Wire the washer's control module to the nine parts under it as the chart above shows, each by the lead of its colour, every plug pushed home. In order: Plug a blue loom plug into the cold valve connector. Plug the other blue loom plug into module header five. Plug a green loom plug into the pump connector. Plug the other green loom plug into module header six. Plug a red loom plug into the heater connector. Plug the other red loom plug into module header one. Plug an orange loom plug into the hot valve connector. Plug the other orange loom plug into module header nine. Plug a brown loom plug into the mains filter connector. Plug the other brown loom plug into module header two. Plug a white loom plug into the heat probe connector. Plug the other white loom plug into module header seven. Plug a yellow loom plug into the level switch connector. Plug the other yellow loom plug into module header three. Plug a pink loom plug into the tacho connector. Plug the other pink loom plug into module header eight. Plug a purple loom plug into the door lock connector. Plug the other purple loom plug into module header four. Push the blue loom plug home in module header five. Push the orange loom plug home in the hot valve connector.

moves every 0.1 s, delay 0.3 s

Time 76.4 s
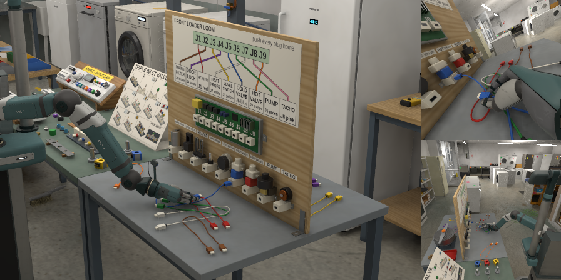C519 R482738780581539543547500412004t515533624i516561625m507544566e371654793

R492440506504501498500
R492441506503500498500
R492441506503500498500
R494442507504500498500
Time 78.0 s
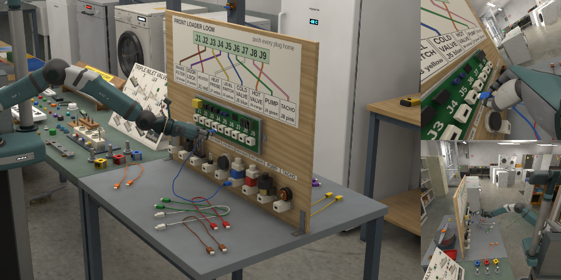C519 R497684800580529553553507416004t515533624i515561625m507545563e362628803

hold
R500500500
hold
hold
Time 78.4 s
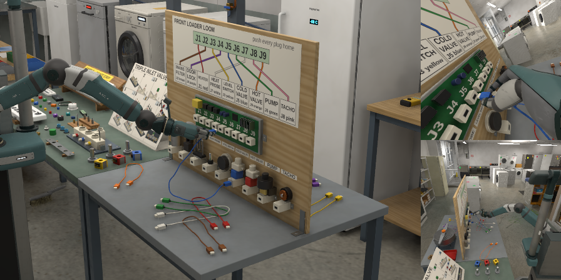C519 R497684800580529553553507416004t515533624i515561625m507545563e362628803

hold
hold
hold
R502498501497499504500
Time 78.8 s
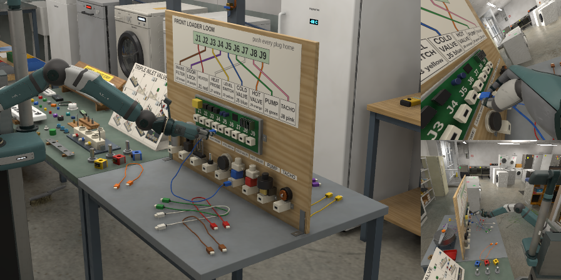C519 R497684800580529553553507416004t515533624i515561625m507545563e362628803

R504497502495498508500
R504497502
R502499501499499502500
R503500502
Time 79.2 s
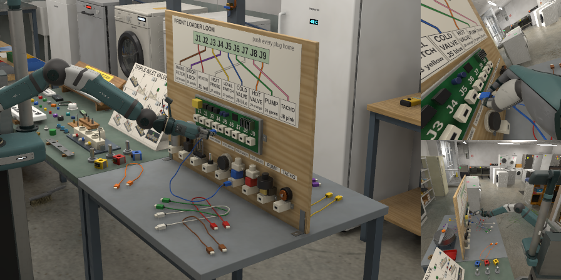C519 R498684800578533553554506416004t515533624i515561625m507545563e362628803

R505500503
R506500504
R505500504
R503498503503501495500
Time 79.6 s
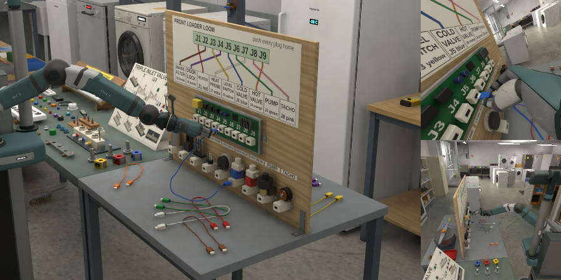C519 R499684801576537553555507417004t515533624i515561625m507545563e362628804

R502498503507502490500
R502499504509502487500
R502500504508501488500
R503499503505501492500
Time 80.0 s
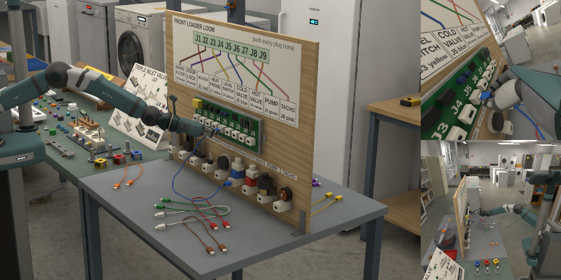C519 R501683802578532554555507416004t514534624i515561625m507545563e363630804

hold
hold
hold
hold
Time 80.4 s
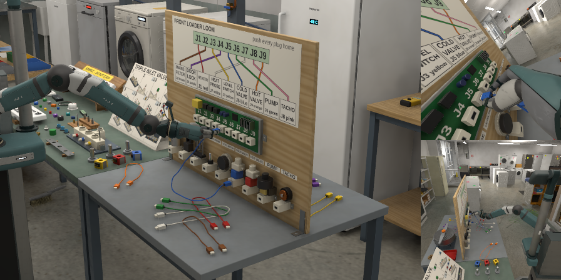C519 R501683802582517554554507416003t513534624i515561625m507545563e365633804

hold
hold
hold
R503498504t505522492i504477491
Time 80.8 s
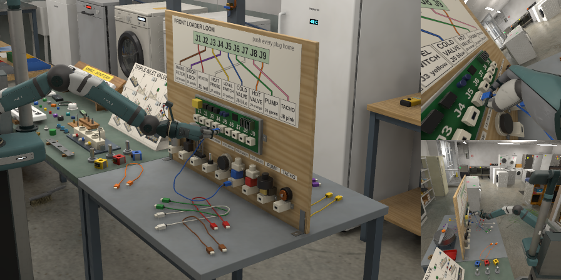C519 R501683802582516554554507416003t512535624i515561625m507545563e365633804

R503497504t507533484i507466483
R504497505t507537481i508462479
R504497506500499499500
R505498506t508537481
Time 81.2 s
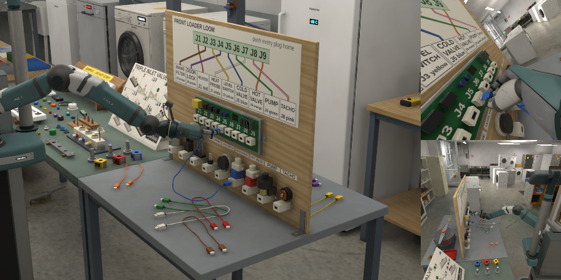C519 R501683803582516554554507416003t512535624i515561625m507545563e365633804

R507498507i508461478
R508498508
R508499509
R509499510
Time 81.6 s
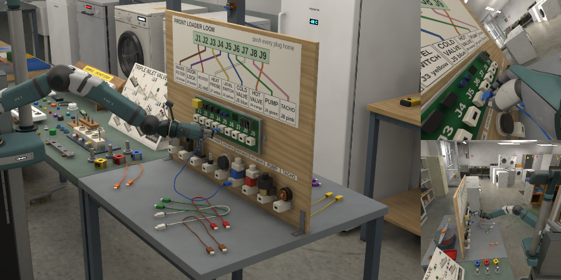C519 R502683803582516554554507416002t512536623i515561625m507545563e365634804

R510499510500499499500
R509499510
R507499508
hold
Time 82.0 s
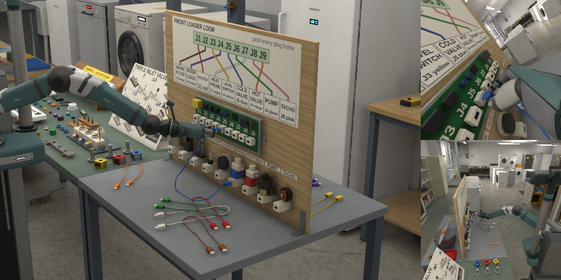C519 R503683804582516555554507416002t512536623i516561625m507545563e366635805

hold
R504500505t508531485i507466483m500501499
R502501503t507527489i506471487
R501501502499500500500t506523491i505474489
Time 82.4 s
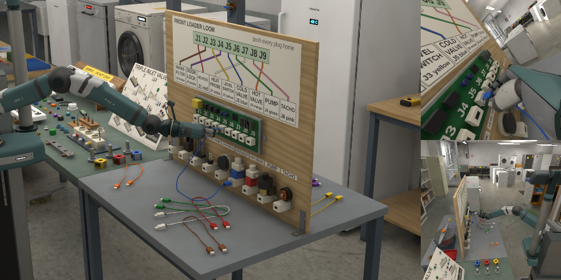C519 R503683804582516555554507416002t511536623i516561625m507545563e366635805

R500502501t506522492i505475490m499500500
Rt504515494i503482493m499499503
R500501501t503503499i501494498m500497505
R500501501t503494501i500503500m500499507
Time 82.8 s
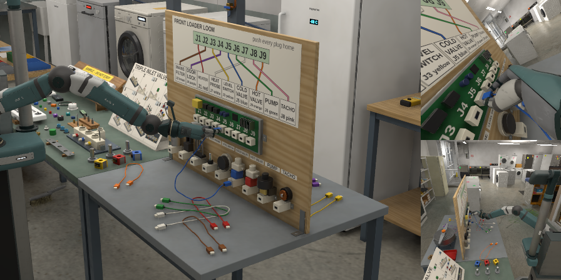C519 R503683804582516555554507416003t512535624i515561625m507546562e366635805

Rt503493501i500504500m500499510
Rt503493501i500504500m500501509
Rt501496500m500501507
Rt500499500m499501505
Ri499499500m499501504
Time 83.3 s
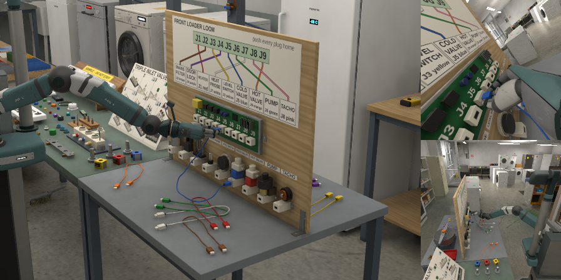C519 R503683804582516555554506416006t514532624i515564625m507543567e366635805

hold
R501501501i500499500
hold
hold
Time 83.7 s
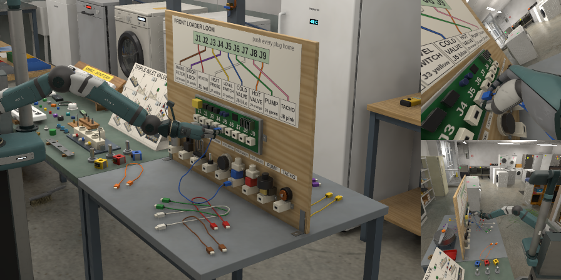C519 R502683804582516555554507416013t516527625i515567625m506543575e366635805

Rm500501501
R499500499
R489498492501501500500
R476496485500502500500t500496500i500504500m500501500
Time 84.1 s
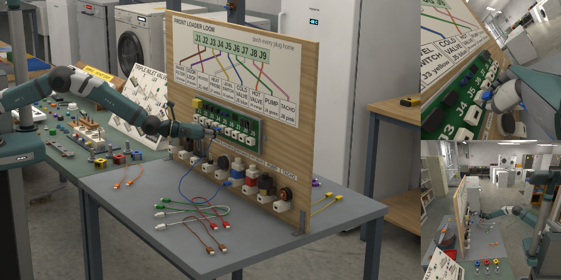C519 R503683804582516555554507416012t516528625i515566626m506543576e366635805

R461496480498503501500
R450498482496502504500m500500498
R447499500490498511500
R448500521485493517500m500499499
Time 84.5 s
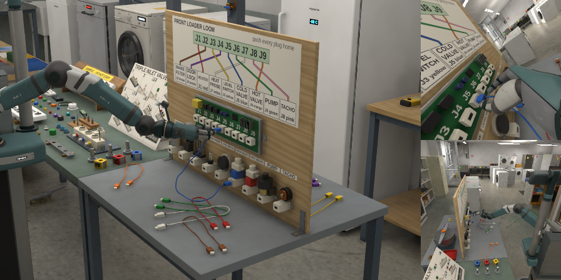C519 R498682800583516553553507415013t516527625i515567626m506544576e363630803

R448501532482490520500
R449502533481487520500
R451502532481486520500
R452503532482484520500
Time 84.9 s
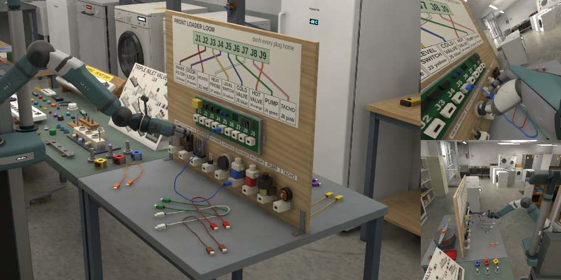C519 R473683802576539552555502417018t516524625i516570626m506544575e349612804

R453503533483483519500
R454503534484481518500
R455502535484480518500
R456503534485479517500
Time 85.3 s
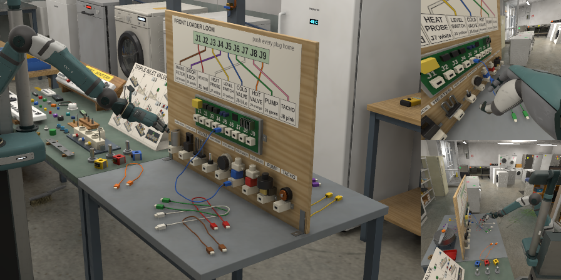C519 R451685815549571550571500430018t516524625i516570626m506544575e333599808

R456504531486479516500
R457503528487479516500
R465502523489482513500
R474502516493486510500
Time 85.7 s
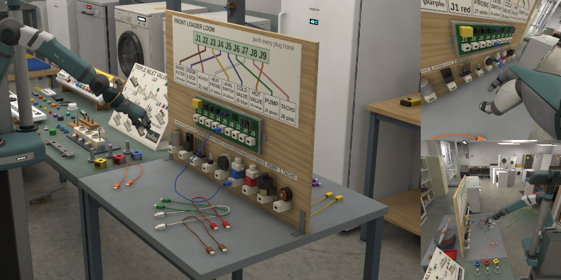C519 R433687826520588543586505449018t516524625i516570626m506544575e322593812

R486502510496492506500
hold
R499500502
hold
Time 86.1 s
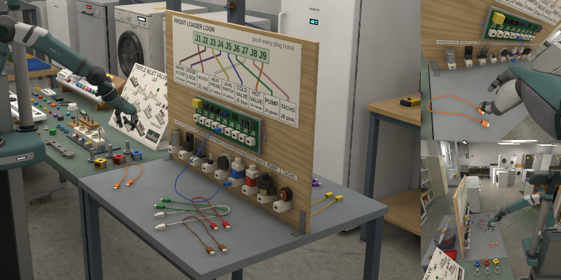C519 R417689835493595530594516471018t516524625i516570626m506544575e316591814

hold
hold
hold
R500499501
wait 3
B502500500
